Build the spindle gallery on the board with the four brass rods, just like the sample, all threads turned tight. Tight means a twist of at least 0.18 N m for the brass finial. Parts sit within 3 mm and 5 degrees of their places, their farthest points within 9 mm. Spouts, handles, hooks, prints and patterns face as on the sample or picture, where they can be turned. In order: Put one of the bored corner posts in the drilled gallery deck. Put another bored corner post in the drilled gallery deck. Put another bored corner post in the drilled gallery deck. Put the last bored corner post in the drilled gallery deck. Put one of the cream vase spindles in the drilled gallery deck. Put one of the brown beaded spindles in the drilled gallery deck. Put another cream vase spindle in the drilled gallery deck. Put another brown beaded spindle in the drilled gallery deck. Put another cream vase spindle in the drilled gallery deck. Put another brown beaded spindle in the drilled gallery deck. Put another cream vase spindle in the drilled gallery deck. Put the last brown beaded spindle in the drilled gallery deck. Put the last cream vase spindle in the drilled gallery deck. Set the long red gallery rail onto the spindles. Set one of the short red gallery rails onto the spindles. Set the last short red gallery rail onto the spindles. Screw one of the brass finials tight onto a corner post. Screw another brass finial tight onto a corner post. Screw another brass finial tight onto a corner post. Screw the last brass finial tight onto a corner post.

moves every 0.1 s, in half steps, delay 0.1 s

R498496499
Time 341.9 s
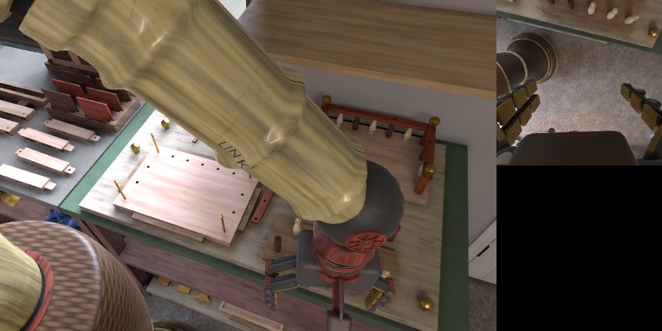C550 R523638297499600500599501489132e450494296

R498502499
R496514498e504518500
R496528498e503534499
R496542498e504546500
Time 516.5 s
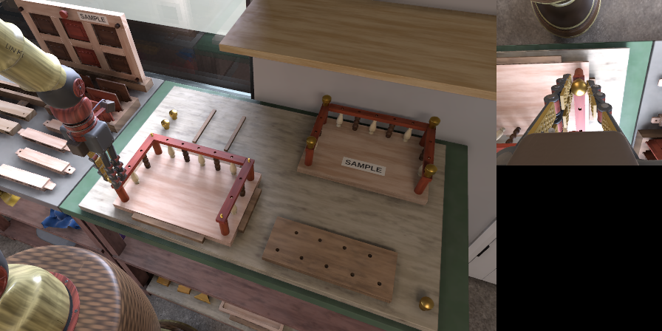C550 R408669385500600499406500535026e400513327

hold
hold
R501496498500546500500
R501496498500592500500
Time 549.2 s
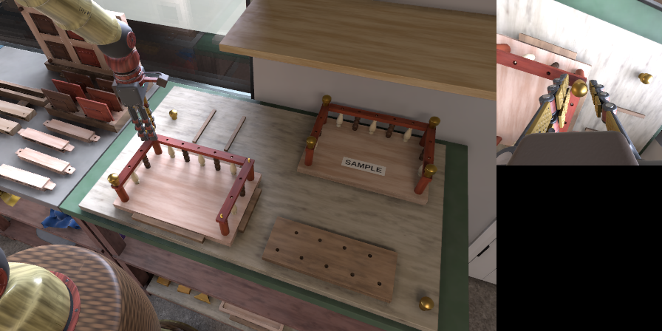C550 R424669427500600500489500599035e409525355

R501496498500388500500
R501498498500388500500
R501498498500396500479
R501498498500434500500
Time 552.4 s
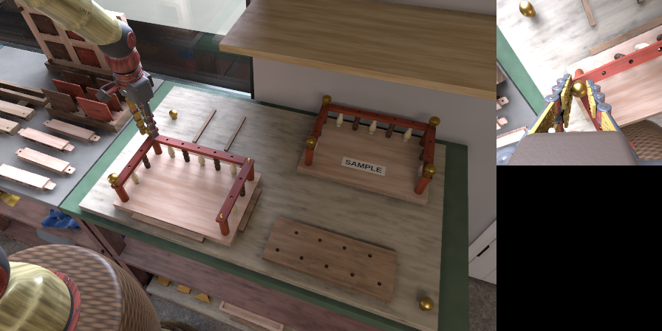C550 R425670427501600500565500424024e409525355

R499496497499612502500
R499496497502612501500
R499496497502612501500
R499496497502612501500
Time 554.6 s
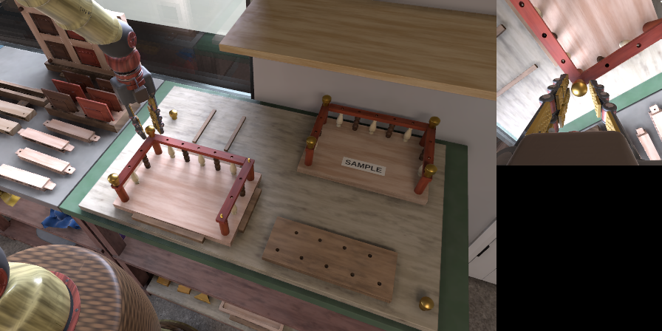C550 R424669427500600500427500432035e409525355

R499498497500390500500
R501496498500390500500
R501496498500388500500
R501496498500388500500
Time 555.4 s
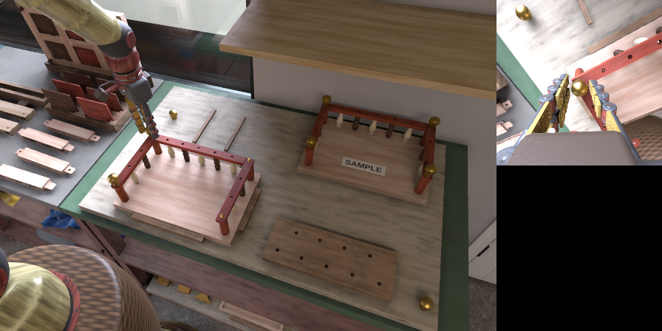C550 R424669427500600500575500434035e409525355

R502496496500388500500
R501496498500390500500
R501498498500390500500
R501498498500388500500
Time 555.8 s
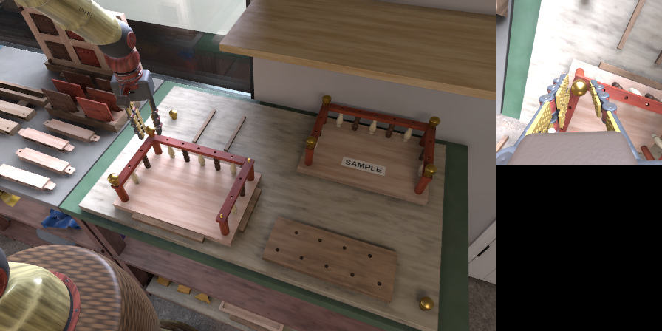C550 R424669427500600500599500511035e409525355

R501498498500388500500
R501496498500388500500
R501496498502388501500
R501496498502388501500
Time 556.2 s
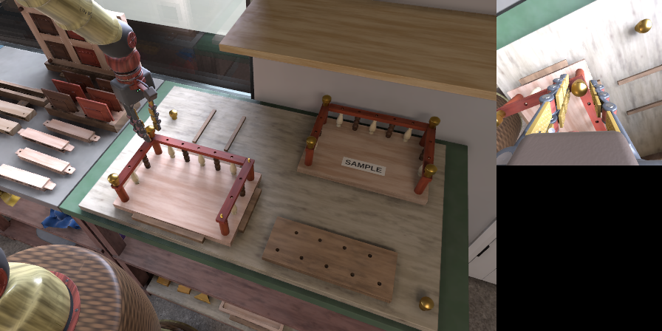C550 R424669427500600499558501581035e409525355

R502498496501388498500
R501498498501388498500
R499496497500388500500
R501496498500390500500
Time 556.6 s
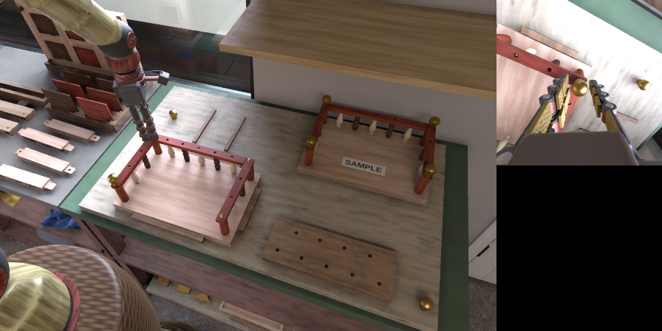C550 R424669427500600500479500598035e409525355

R501496498500390500500
R501498498500396500479
R501498498500432500500
R501496498502472501500
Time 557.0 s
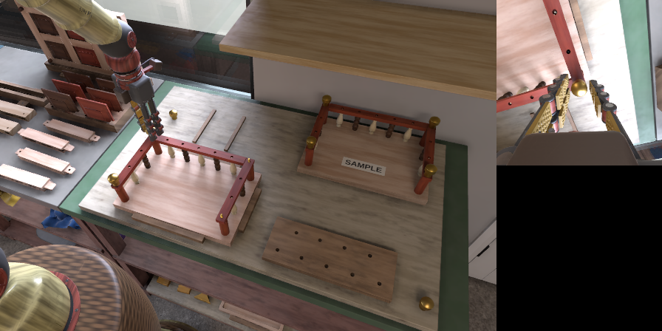C550 R424669427500600499420500560035e409525355

hold
R500496496500500500500
hold
R501498498
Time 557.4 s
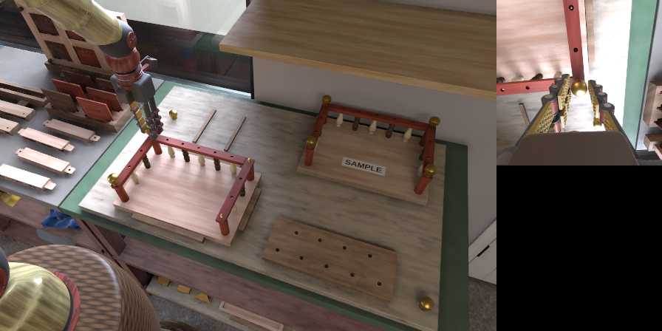C550 R424669427500600500409500541027e409525355

hold
hold
R501498498500546500500
R501498498500592500500
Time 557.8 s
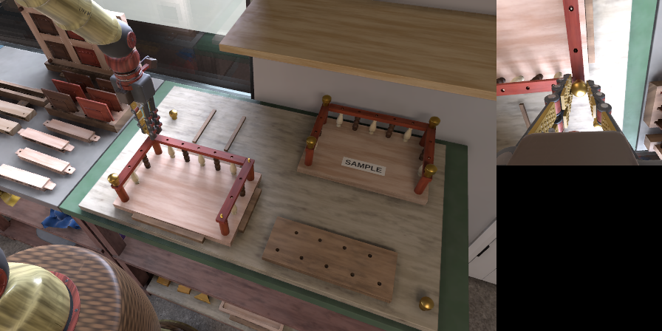C550 R424669427500600500409500541024e409525355

R501498498500610500500
R501498498500612500500
R503498499500612500500
R503498499500612500500
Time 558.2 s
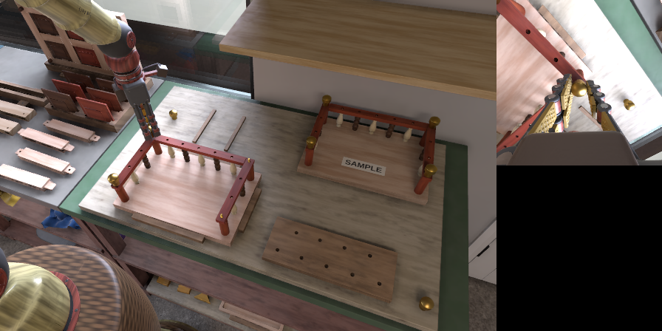C550 R424669427500600500461500592024e409525355

R502498496500612500500
R502498496502612501500
R502498496502612501500
R502498496502612501500
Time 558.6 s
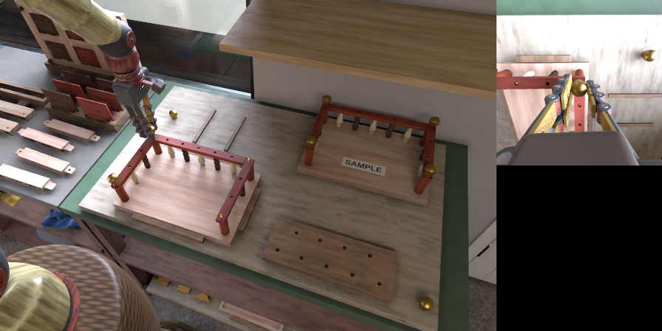C550 R424669427500600500543500590024e409525355

R502498496502612501500
R502498496502614501500
R502498496502614501500
R502496496502612501500
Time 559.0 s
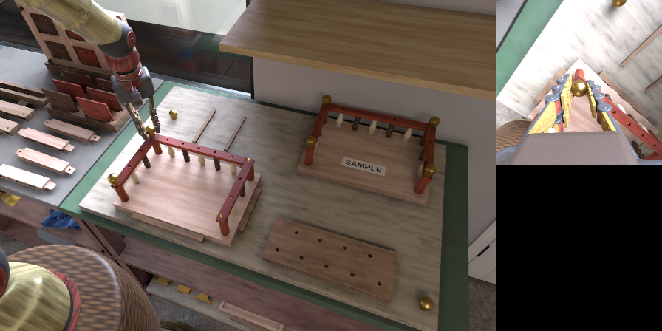C550 R424669427500600500596500529024e409525355

R500496496500612500500
R500496496500612500500
R500496496502612501500
R500496496502612501500
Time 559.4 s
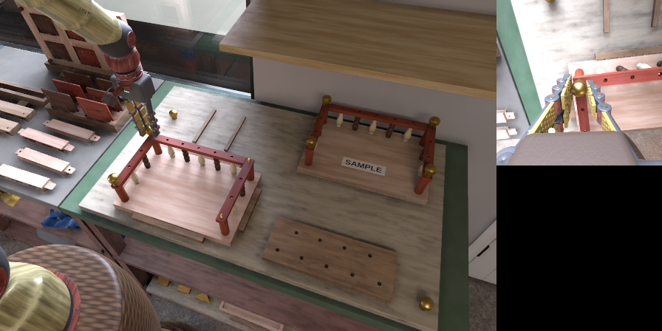C550 R425669427500600500585500448024e409525355

R499496497502612501500
R499496497502612501500
R499496497502612501500
R499496497502612501500
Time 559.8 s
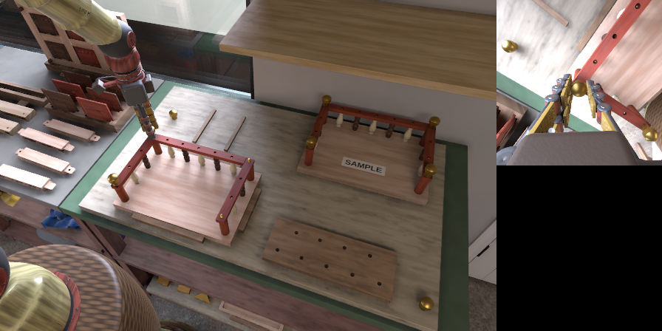C550 R425669427500600500518499402024e409525355

R499496497502612501500
R499496497502612501500
R499496497502612501500
R501496498502612501510
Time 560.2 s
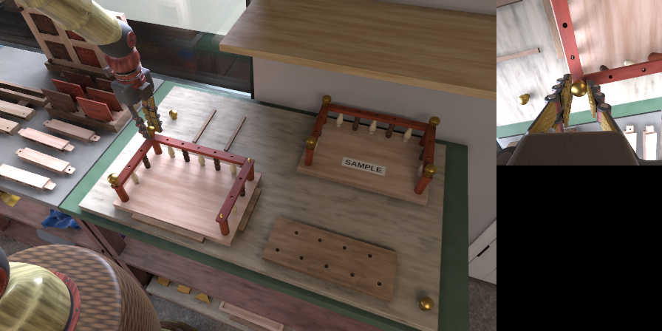C550 R425669427500600499439500420024e409525355

R501496498502612501500
R501496498502604501500
R501496498502566501500
hold
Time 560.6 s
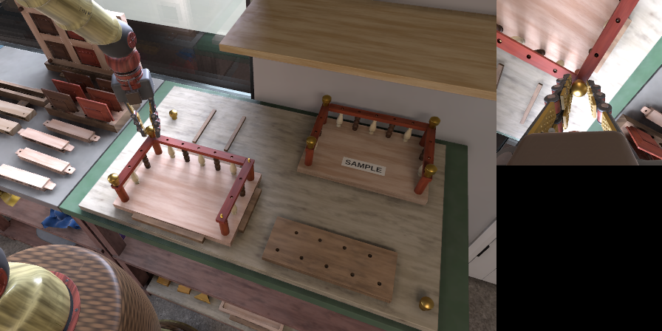C550 R424669427500600500401500489027e409525355

R501498498500504500500
hold
hold
hold
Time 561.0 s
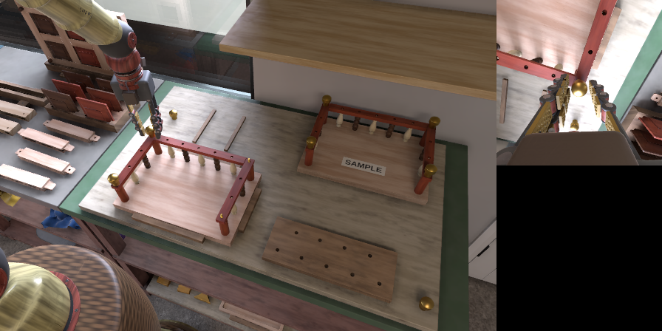C550 R424669427500600500400500501034e409525355

R501496498500454500500
R501496498500406500500
R501496498501388498500
R501498498500388500500
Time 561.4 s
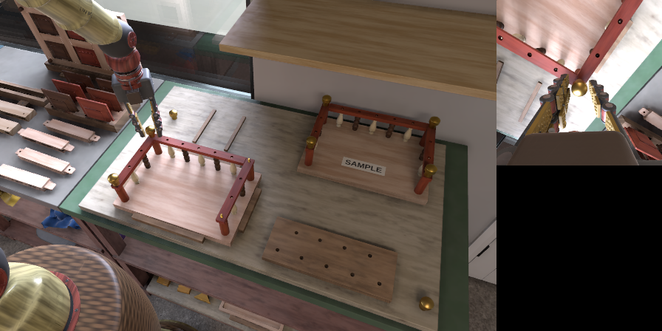C550 R424669427500600499405500467034e409525355

R499498497500388500500
R501496498500390500500
R501496498500390500500
R501496498500388500500
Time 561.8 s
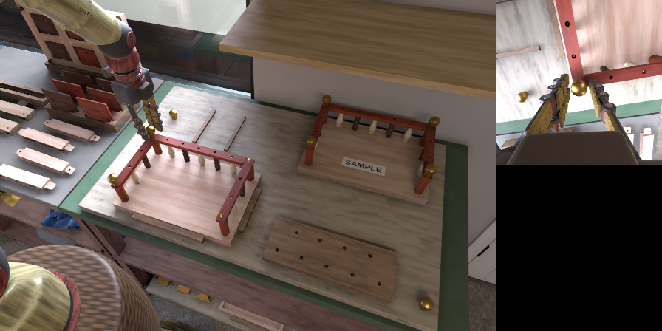C550 R424669427500600500460500408034e409525355

R501498498500388500500
R501498498500388500500
R502498496500388500500
R502496496500388500500
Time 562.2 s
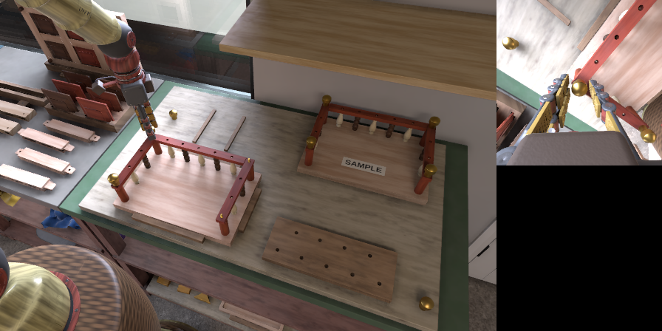C550 R424669427500600500542500409034e409525355

R501496498500388500500
R501496498500388500500
R501498498500388500500
R501498498500390500500
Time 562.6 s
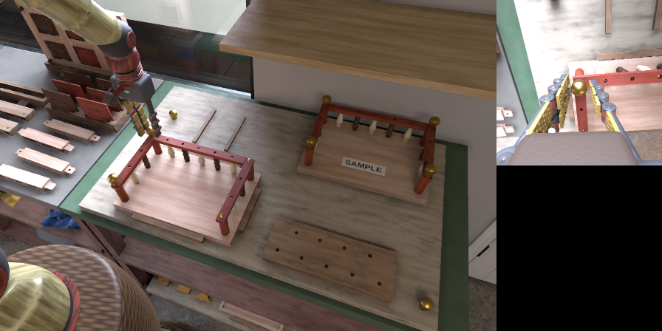C550 R424669427500600500595500470034e409525355

R501496498500390500500
R501496498500388500500
R501496498500388500500
R499498497500388500500
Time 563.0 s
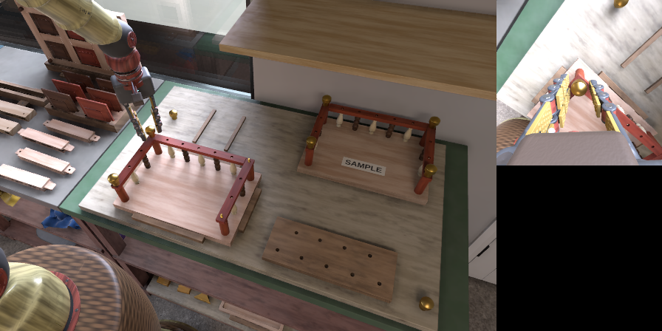C550 R424669427500600500586500550034e409525355

R499498497502388501500
R501498498503388499500
R502496496501388498500
R502496496500388500500
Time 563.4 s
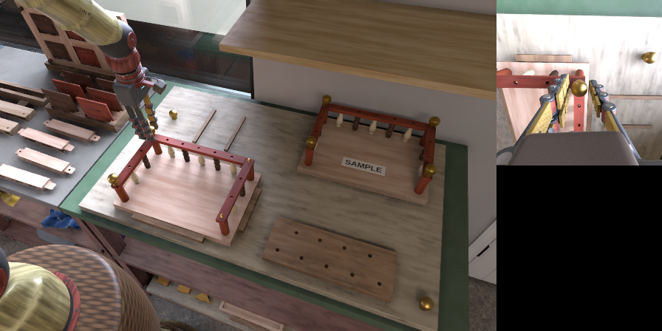C550 R424670427500600500531500595034e409525355

R501496498500388500500
R501496498500390500500
R501496498500390500500
R501498498500396500479
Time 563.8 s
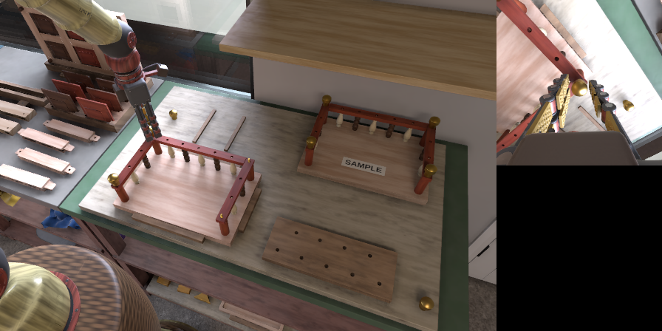C550 R424669427500600500450500587034e409525355

R501498498500432500500
R501498498500472500500
R501496498
hold
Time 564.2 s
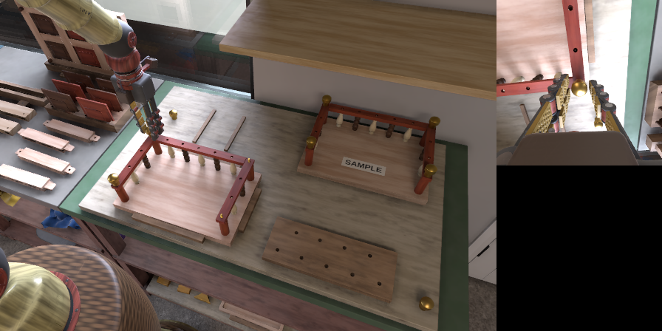C550 R424669427500600499409500542034e409525355

hold
hold
hold
hold
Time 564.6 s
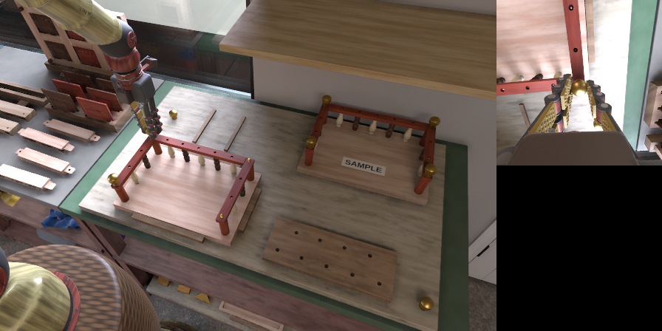C550 R424669427500600499409500541025e409525355

R502496496502546501500
R502496496502592501500
R502496496500612500500
R502496496500614500500
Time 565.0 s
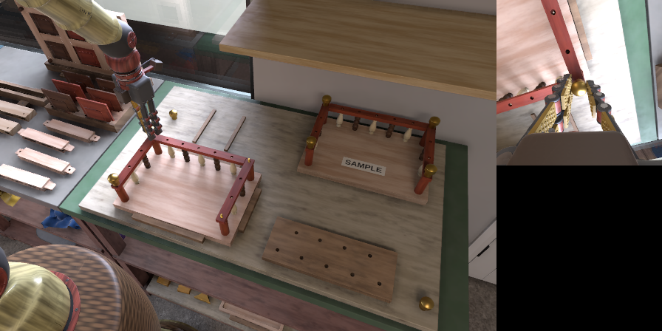C550 R424669427500600500427500569024e409525355

R500496496500612500500
R499496497500612500500
R499496497500612500500
R499496497500612500500
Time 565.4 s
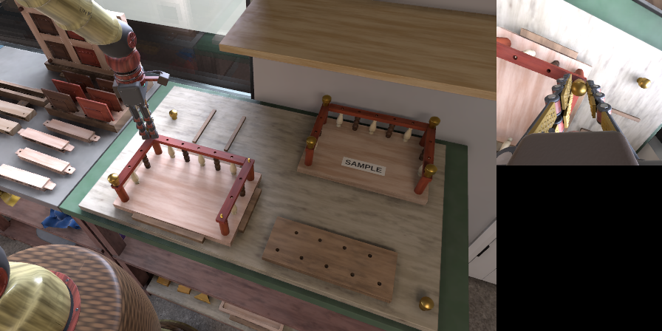C550 R424669427500600500492500600024e409525355

R499496497500612500500
R499496497502612501500
R501496498502612501500
R501496498500612500500
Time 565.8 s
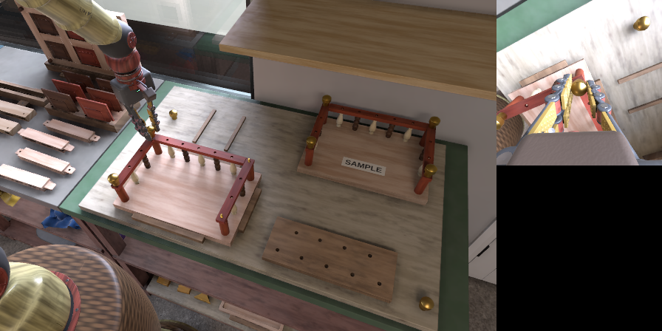C550 R425670427500600500576500565024e409525355

R501496498500612500500
R501496498502612501500
R501496498502612501500
R501496498500612500500
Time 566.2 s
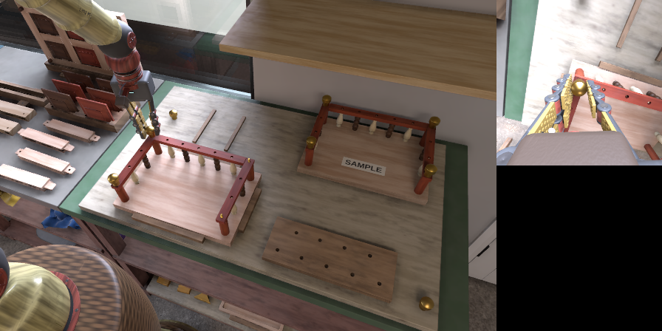C550 R424670427500600500600500497024e409525355

R501496498500612500500
R501496498502612501500
R501496498502612501500
R501496498502612501500
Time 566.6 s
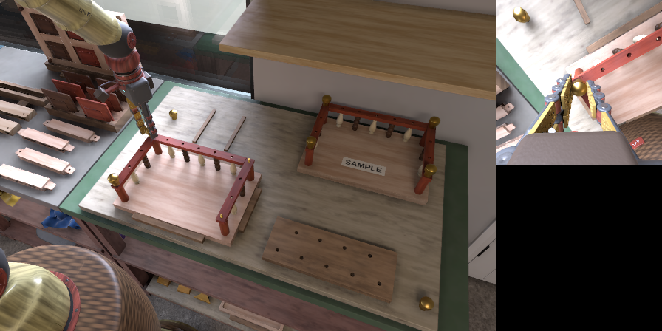C550 R424670427500600500557500418024e409525355

R501496498502612501500
R501496498502612501500
R501494498502612501500
R501494498502612501500
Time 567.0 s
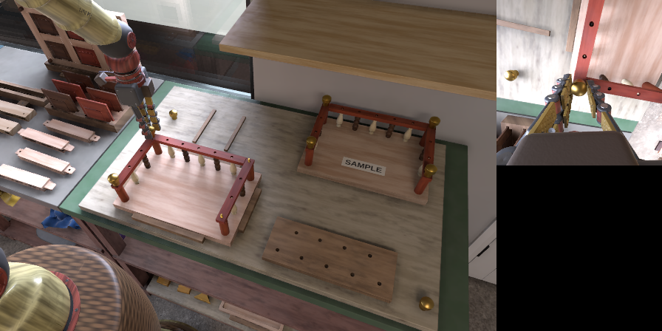C550 R424670427500600499477500403024e409525355

R501494498502612501500
R501494498502612501511
R501494498502612501500
R502494496500606500500
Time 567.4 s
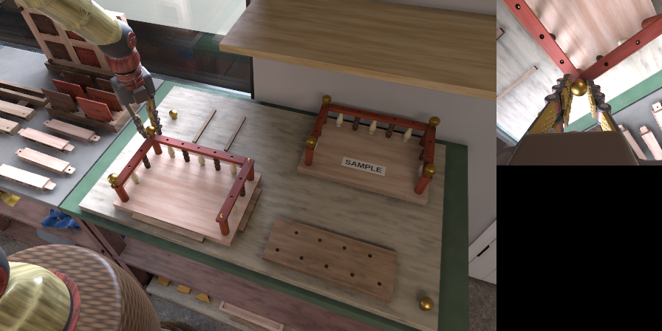C550 R424670427500600500412500452024e409525355

R502494496500566500500
R501498498500524500500
hold
hold
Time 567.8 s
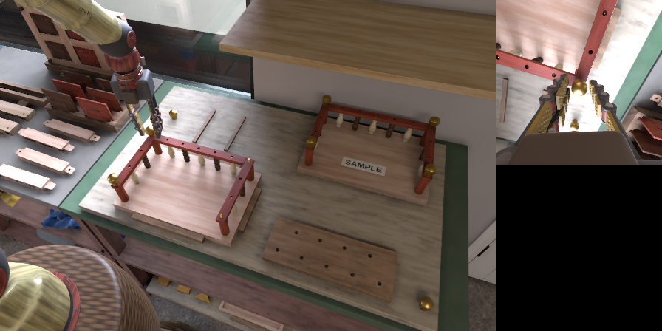C550 R424669427500600499400500501035e409525355

hold
hold
R502498496502454501500
R501498498502410501500
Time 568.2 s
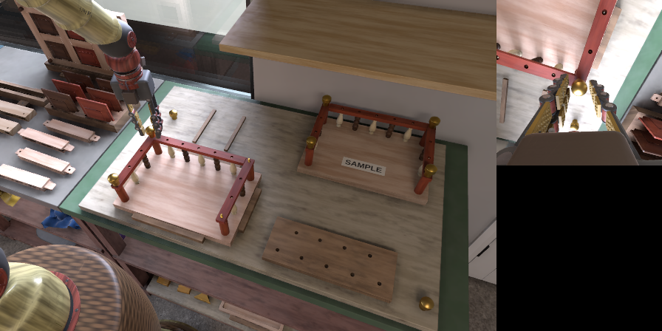C550 R424669427500600499400500501035e409525355

R501496498500392500500
R501496498501392498500
R501498498501392498500
R499498497500392500500
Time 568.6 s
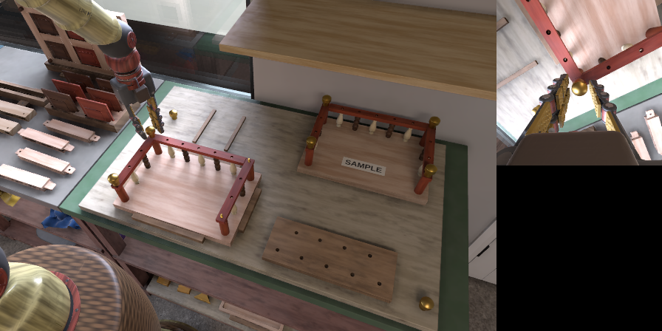C550 R424669427500600500432500427035e409525355

R499496497500392500500
R501496498500392500500
R502496496500390500500
R502498496500390500500
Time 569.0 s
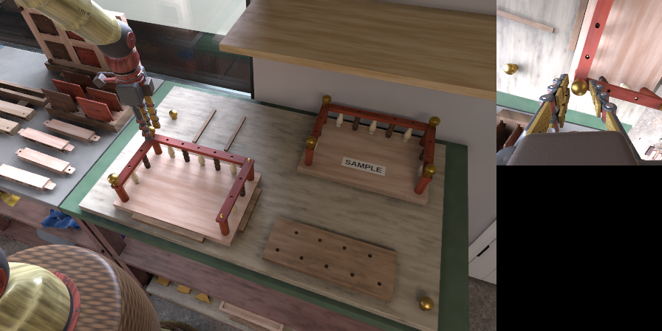C550 R424669427500600500496500400035e409525355

R501498498500392500500
R501496498500392500500
R501496498500392500500
R501496498501392498500
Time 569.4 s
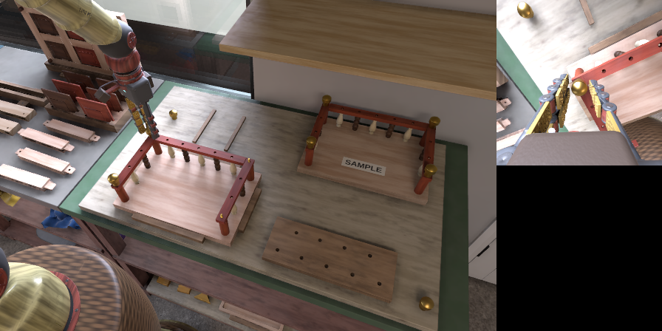C550 R424669427500600500577500436035e409525355

R501498498501390498500
R501496498500390500500
R501498498500392500500
R501498498500392500500
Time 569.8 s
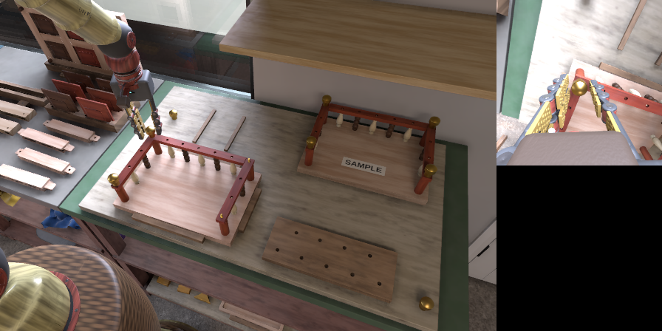C550 R424669427500600500599500512035e409525355

R502498496500392500500
R501496498500392500500
R501496498501392498500
R501496498501392498500
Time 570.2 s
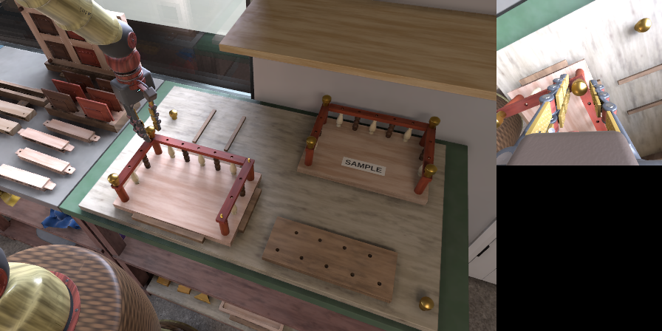C550 R424669427500600500567500574035e409525355

R501496498500392500500
R501496498500390500500
R501498498500390500500
R499498497500398500479
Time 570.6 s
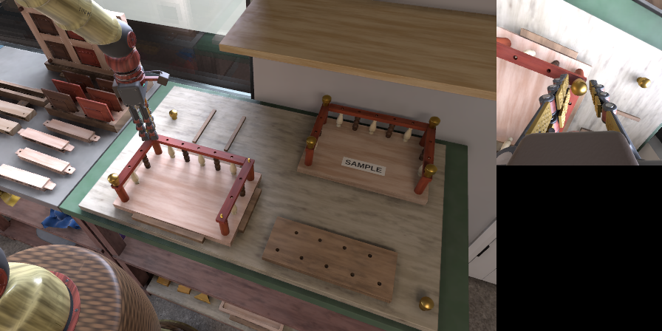C550 R424669427500600500482500598035e409525355

R499496497500436500500
R501496498500474500500
hold
hold
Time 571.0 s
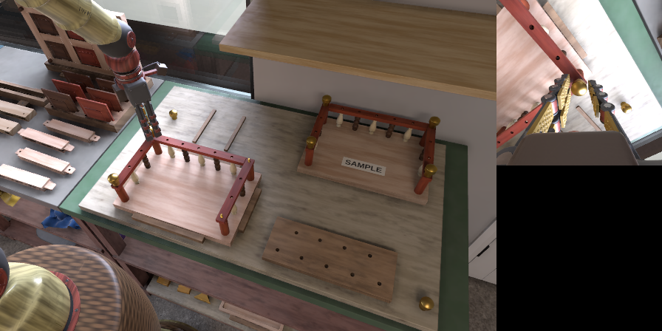C550 R424669427500600500445500584028e409525355

hold
hold
hold
R501498498502544501500
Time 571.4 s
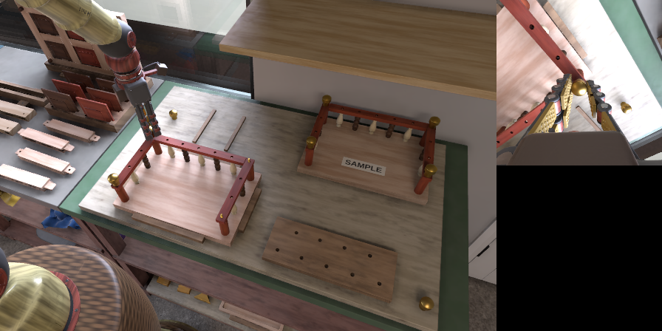C550 R424669427500600500445500584025e409525355

R501498498502586501500
R501496498500602500500
R501496498500604500500
R501496498502606501500
